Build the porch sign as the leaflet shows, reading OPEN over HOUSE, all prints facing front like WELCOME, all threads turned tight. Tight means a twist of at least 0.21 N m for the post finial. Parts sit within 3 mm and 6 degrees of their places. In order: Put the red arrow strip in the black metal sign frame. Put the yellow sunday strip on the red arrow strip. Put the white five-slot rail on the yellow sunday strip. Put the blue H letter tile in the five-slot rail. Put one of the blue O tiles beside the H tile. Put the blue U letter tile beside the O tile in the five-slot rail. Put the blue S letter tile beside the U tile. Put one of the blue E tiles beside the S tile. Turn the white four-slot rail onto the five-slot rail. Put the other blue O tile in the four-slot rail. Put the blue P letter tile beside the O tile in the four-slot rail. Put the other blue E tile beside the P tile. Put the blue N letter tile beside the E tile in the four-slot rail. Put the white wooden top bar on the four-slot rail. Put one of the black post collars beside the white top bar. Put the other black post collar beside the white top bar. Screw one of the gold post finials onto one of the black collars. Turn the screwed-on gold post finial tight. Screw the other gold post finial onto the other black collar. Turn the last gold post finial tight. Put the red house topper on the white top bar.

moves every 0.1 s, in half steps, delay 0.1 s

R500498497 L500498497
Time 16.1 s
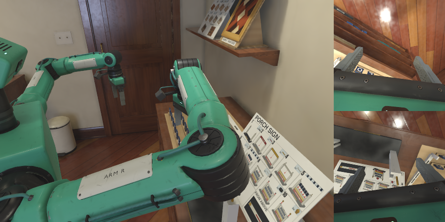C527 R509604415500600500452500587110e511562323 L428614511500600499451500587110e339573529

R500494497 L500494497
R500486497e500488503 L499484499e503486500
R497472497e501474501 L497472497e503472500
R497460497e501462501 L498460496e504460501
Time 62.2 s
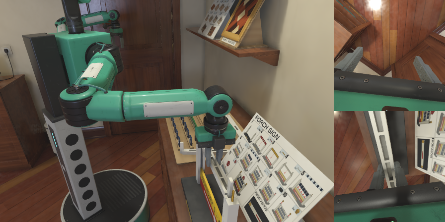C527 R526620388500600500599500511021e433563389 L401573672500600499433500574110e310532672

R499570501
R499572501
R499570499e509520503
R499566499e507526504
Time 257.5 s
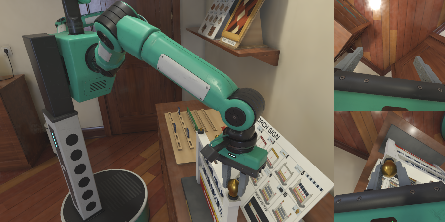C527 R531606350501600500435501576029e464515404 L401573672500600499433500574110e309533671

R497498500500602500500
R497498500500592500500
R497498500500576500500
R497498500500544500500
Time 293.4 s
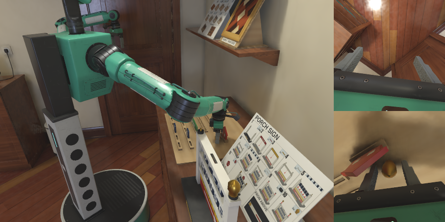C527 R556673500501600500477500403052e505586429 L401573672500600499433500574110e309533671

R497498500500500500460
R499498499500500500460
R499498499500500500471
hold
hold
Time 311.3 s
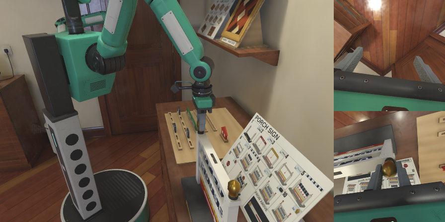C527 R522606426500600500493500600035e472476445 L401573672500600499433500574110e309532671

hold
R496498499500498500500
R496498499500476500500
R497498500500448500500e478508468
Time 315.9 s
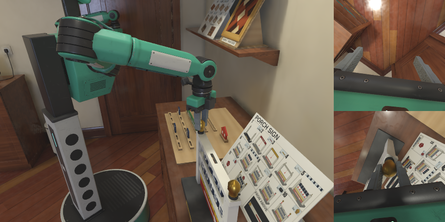C527 R522606425500600499571501570029e439521395 L401573672500600499433500574110e310532672

R499498501500582500500
R499498501500600500500e506480508
R500498500500608500500
R500498500500608500500
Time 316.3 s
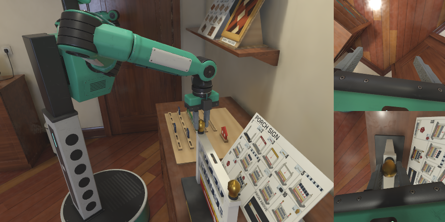C527 R522606425500600499597500523029e440517396 L401573672500600499433500574110e310532672

R500498500500608500500
R500498500500610500500e509474514
R501498501500610500500
R501498501500610500500
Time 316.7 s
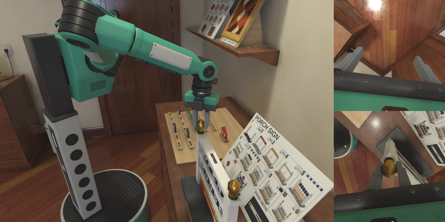C527 R522606425500600500585500448029e442512399 L401573672500600499433500574110e310532672

R500498500500610500500
R500498500499610499500e513468521
R500498500499610499500
R500498500500608500500
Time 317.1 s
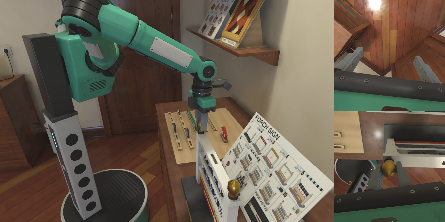C527 R522606425500600500522500403029e445505403 L401573672500600499433500574110e310532672

R500498500500608500500
R500498500500610500500
R500498500500610500500e524462533
R500498500500608500500
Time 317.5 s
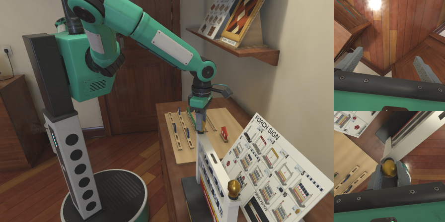C527 R522606425500600500447500416029e448497410 L401573672500600499433500574110e310532672

R500498500500608500500
R500498500499608501500e532462544
R500498500499608501500
R500498500500608500500
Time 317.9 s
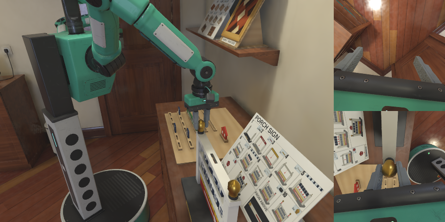C527 R522606425500600500402500479029e454489418 L401573672500600499433500574110e309532671

R500498500500608500500e537464554
R500498500499608501500
R500498500499608501500e540470557
R500498500499608501500
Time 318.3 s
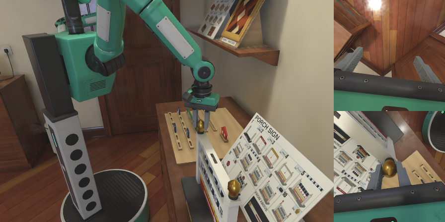C527 R522606425500600500416500554029e461481429 L401573672500600499433500574110e309532671

R500498500500598500500
R500498500500582500500
R500498500500552500500e518492525
hold
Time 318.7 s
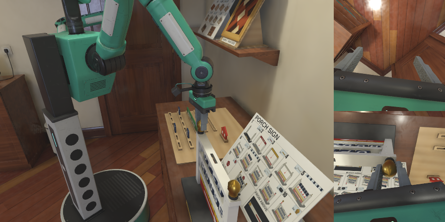C527 R522606426500600500471500596029e469477440 L401573672500600499433500574110e309532671

R500498500500504500500
hold
R500498500500498500510
R500498500500498500509
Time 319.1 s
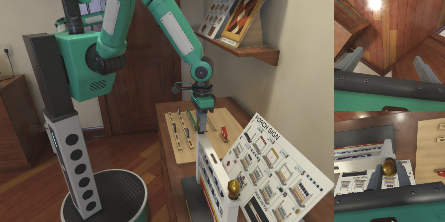C527 R522606426500600500481500598029e469477441 L401573672500600499433500574110e309532671

hold
hold
R496498499500498500500
R496498499500476500500
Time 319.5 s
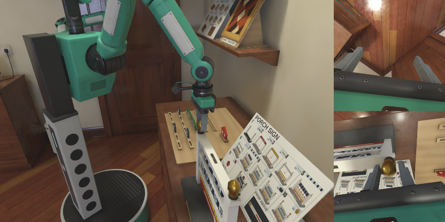C527 R522606426500600500481500598038e469477441 L401573673500600499433500574110e309532671

R497498500500448500500
R499498499501422499500
R499500499501406499500e465522447
R499500499500400500500
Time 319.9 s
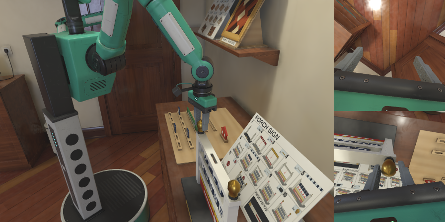C527 R522606426500600500450500586038e466478436 L401573673500600499433501574110e309532671

R497500497500398500500
R499498499500398500500e465530447
R497498500500398500500
R499498499499398499500
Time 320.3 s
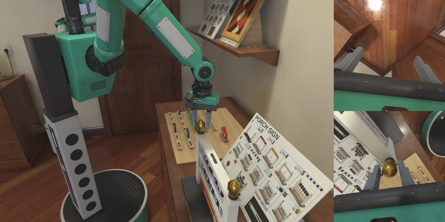C527 R522606425500600500404500529038e458484425 L401573672500600499433501574110e309533671

R499500499500398500500
R497500500500398500500e472540454
R499498499500400500500
R499498499500400500500
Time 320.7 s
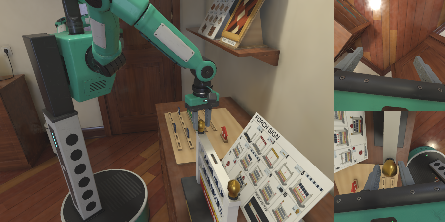C527 R522606425500600499410500456038e452491415 L401573672500600499433501574110e309532671

R499500499500398500500
R497500500501398499500
R497498500500398500500e481540468
R497498500500398500500
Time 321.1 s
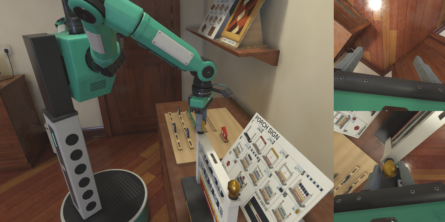C527 R522606425500600499463500407038e447499408 L401573672500600499433501574110e309532671

R499498499500398500500
R499498499500398500500
R500498500500398500500
R497498500500398500500
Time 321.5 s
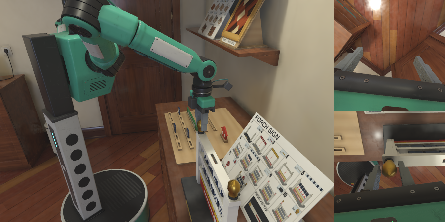C527 R522606425500600499536499407038e444506402 L401573672500600499433500574110e309532671

R499498499500398500500e488536481
R497500500501398501500
R499500499501398501500
R499498499500398500500
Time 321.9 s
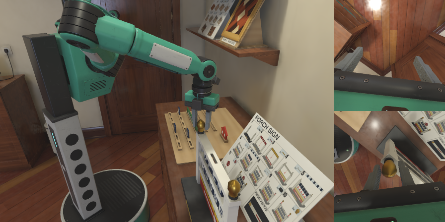C527 R522606425500600499590499456038e441513398 L401573672500600499433501574110e309533671

R499498499500398500500
R497498500500398500500e493528487
R497500500500398500500
R497500500500408500500
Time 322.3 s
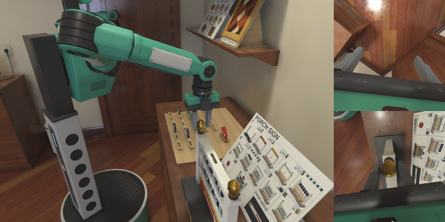C527 R522606425500600499596500529038e440518396 L401573672500600499433501574110e309532671

R499498499500422500500
R499498499500450500500
R497498500500480500500
hold
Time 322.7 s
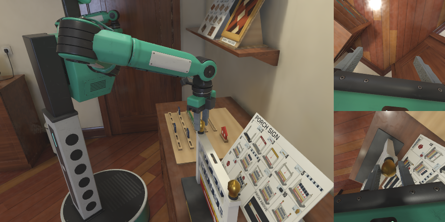C527 R522606425500600499566500575038e439522395 L401573672500600499433500574110e309533671

R499498499500500500486
hold
hold
hold
